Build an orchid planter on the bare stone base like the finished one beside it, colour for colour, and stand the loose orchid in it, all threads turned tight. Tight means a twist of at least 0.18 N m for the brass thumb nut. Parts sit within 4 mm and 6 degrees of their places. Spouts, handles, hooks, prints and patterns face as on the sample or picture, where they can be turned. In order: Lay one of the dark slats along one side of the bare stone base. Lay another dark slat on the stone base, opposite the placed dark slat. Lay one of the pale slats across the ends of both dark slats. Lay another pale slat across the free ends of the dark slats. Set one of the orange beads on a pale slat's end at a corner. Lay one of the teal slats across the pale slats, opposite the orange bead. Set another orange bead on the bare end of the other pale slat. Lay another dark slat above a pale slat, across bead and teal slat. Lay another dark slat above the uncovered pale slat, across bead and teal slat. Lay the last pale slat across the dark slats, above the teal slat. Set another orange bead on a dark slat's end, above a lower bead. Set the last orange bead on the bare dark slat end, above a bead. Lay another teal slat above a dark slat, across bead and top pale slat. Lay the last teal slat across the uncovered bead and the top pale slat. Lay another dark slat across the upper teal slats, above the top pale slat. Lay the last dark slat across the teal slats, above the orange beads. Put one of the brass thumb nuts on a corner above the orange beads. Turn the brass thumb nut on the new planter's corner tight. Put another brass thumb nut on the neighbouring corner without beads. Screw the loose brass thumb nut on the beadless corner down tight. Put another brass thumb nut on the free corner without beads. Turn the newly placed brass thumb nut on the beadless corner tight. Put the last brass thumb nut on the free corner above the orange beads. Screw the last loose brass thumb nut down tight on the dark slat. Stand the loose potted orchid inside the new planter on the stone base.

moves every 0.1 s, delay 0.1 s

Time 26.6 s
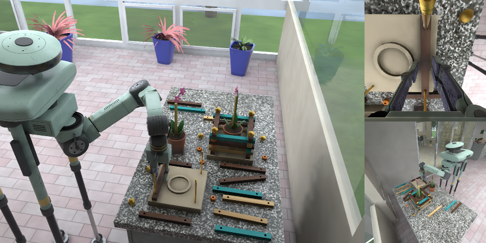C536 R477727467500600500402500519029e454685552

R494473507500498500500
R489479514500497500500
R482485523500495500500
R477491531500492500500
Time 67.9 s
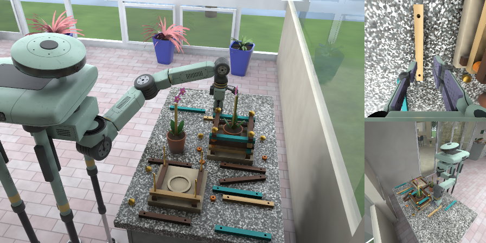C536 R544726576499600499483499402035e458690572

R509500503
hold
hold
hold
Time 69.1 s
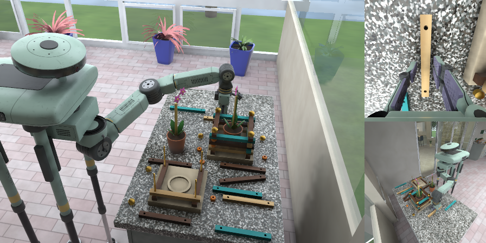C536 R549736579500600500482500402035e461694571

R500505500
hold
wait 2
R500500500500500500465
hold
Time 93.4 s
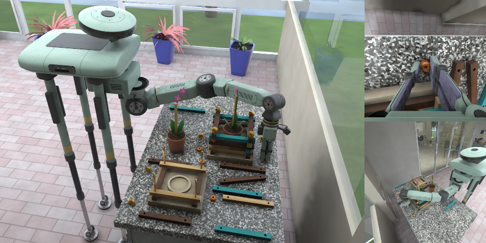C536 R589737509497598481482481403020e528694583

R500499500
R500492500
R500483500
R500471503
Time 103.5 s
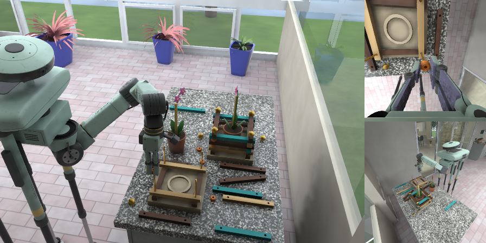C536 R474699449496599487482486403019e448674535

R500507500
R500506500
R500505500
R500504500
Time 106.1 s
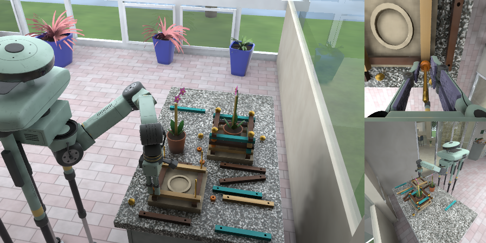C536 R474722449500600500482500402026e451678534

hold
hold
R500498500
R500492500
R500484500
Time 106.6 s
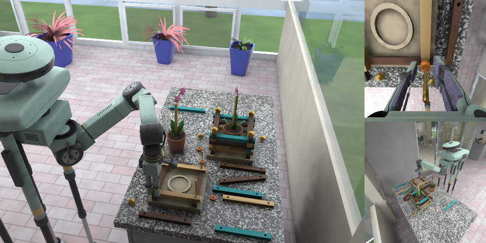C536 R474722449500600500482500402034e451678534

R500473500
R500464500
R500460500e497486490
R500461501
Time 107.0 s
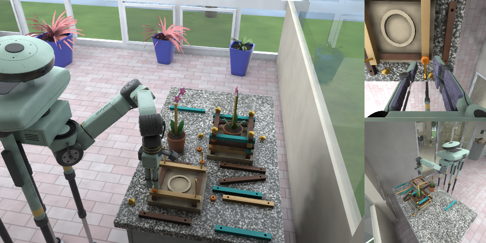C536 R474711449500600500482500402034e449673532

R498468507
R496477514
R493487525
R491494535
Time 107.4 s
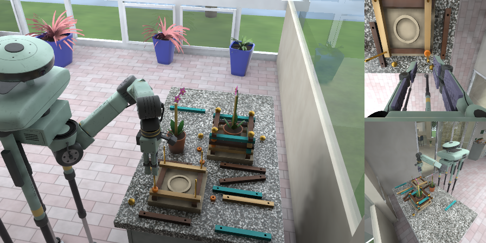C536 R473697452500600500482500402034e446669532

R488501543
R486505548
R486508551
R486509551
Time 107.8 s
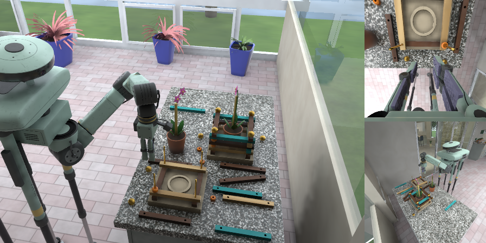C536 R469696467501600499482500402034e438672547

R486510552501499501500e467515537
R486510550e461511534
R486511551e454507532
R486511552e449505529
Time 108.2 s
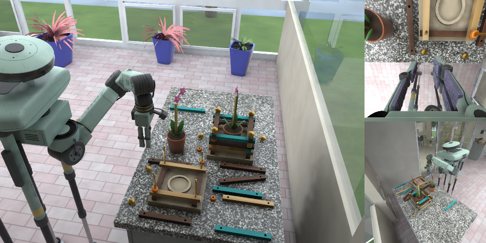C536 R463700491500600500483500402034e425679563

R487510550e447502523
R488511551e446501518
R490511552e448502514
R493511551e453501509
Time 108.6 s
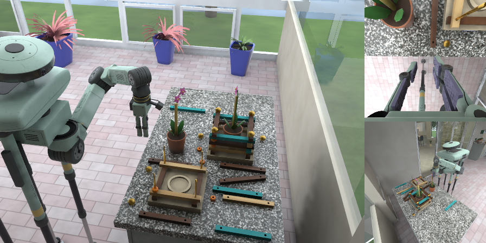C536 R458705514500600500483500402034e402681575

R499511551e465505507
R506511550501499500500e476504504
R515512550e485501501
R522510546e499503501
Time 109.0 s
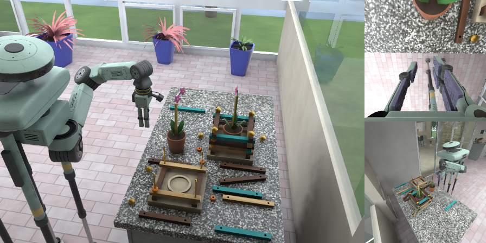C536 R458709534500600500483500402034e386683579

R527510545e510508503
R530511544e516510503
R531511544e519509502
R531511542501501499500e521508501
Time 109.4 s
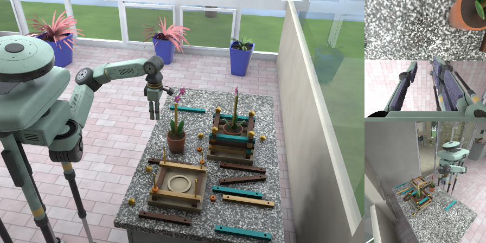C536 R469714556499600500483500401034e389686580

R532511541e521499497
R533511542e522493494
R533510543501501499500e527497494
R533510543
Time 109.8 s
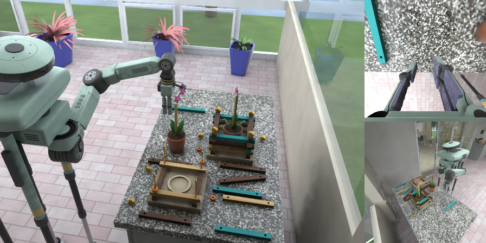C536 R483719574499600499482499402034e398686579

R533510541
R532510540
R529509535
R525507530
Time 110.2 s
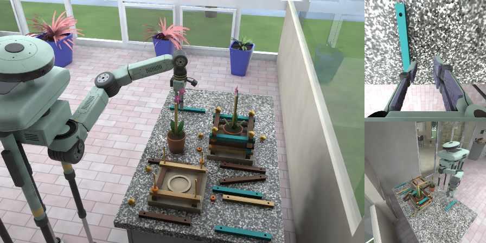C536 R495723590500600499482499402034e412689575

R518505520501501500500
R513503513
R508501505
R504500501
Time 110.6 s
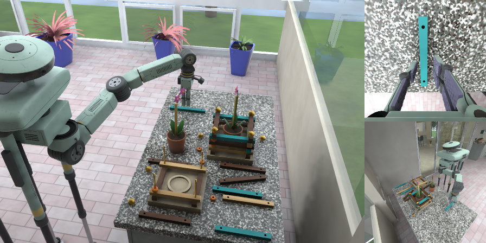C536 R504726601499600499481499402034e425691569

hold
hold
hold
hold
R499510500500499500500
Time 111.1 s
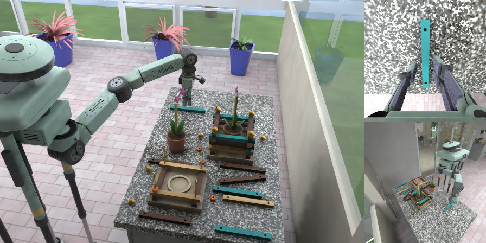C536 R505726602500600500481500402034e426691569

R499519499
R499522500500499500500
R500520500
R500516500
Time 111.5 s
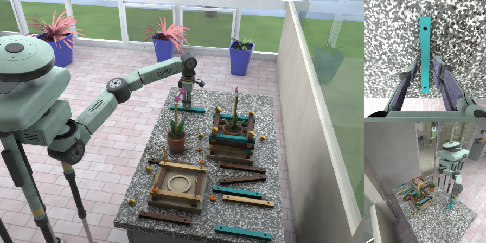C536 R505732602500600500482500402034e423694571

R500510500
hold
R500501500
hold
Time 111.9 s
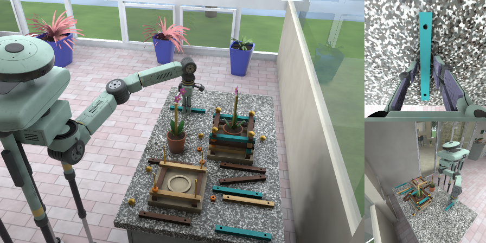C536 R505738602500600500482500402034e422696573

hold
R500500500500500500465
hold
hold
hold
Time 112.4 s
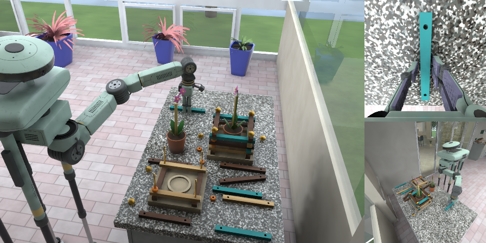C536 R505737602500600500482500402027e422696573

hold
hold
hold
hold
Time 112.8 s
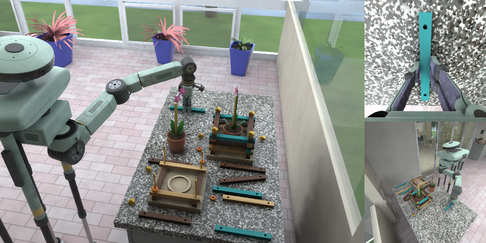C536 R505738602500600500482500402019e422696573

R500496500
R500489500
R499480498500499500500
R497473496
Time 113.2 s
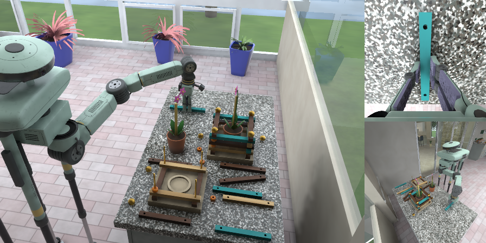C536 R505736602500600500482500402019e423695572

R493472491500497500500
R487476483500494500500
R480480474500491500500
R473484465500489500500
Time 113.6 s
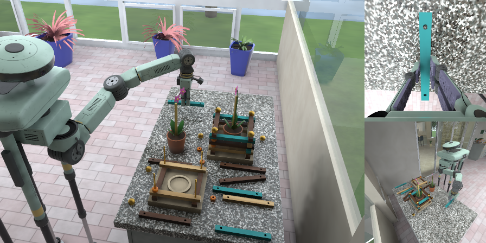C536 R502725598500600500487500401019e419689572

R469487460499488500500
R468491458499487500500
R467492457499486501500
R467493456498486501500
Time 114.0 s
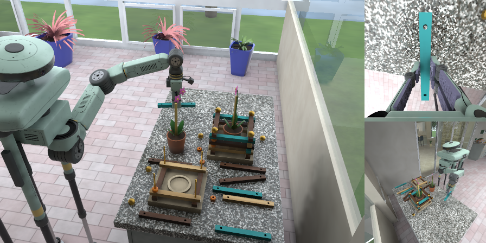C536 R489719583501600501504501400019e403685577

R468494457498486501500e472497503
R468494457499486501500e475501503
R468494457499486500500e477501502
R468494457499486500500e480502502
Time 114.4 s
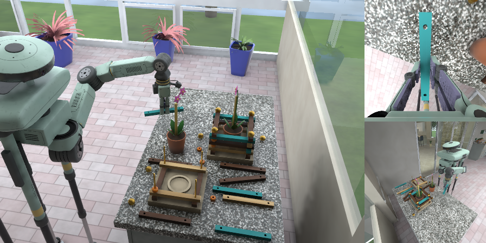C536 R474716564500600501525501403019e389682578

R467495457499486501500e483502502
R468495458499486501500e485499500
R470495461498487501500e488500500
R475495466498489501500e491499499
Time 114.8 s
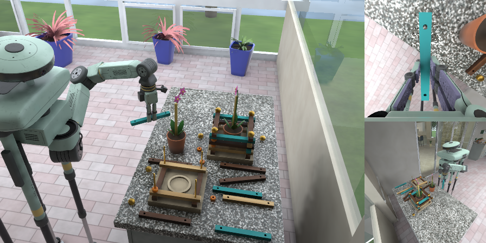C536 R462714549501600501542501409019e381682579

R481497474499492501500e496501500
R487498481500494500500e499502501
R492498489499496500500
R497499496
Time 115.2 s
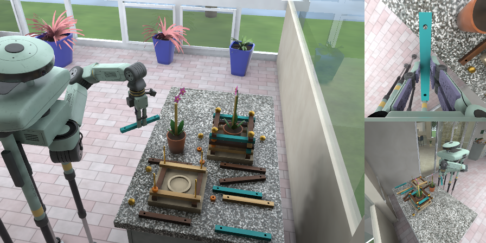C536 R451712535500600501556501417019e378682579

hold
hold
R500500500
hold
